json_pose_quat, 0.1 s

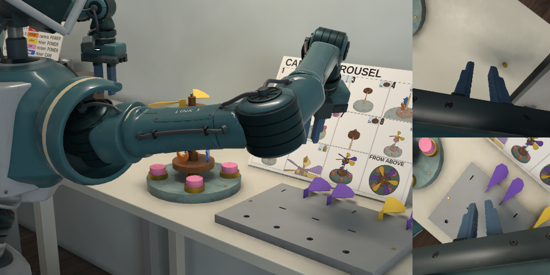R 472 -341 148, 20 32 -92, 84 -54 0, 14. L 360 226 176, 0 0 -100, -34 94 0, 25. Base. Camera -450 -1049 496, 64 71 -29, 74 -67 -1
{"right": {"position": [0.472, -0.341, 0.148], "rotation": [0.095, -0.861, -0.470, -0.171], "gripper": 0.014}, "left": {"position": [0.360, 0.226, 0.176], "rotation": [0.000, -0.175, 0.985, 0.001], "gripper": 0.025}, "base": [0.000, 0.000, 0.000]}

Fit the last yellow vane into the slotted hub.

{"right": {"position": [0.488, -0.401, 0.120], "rotation": [0.064, -0.922, -0.335, -0.183]}}
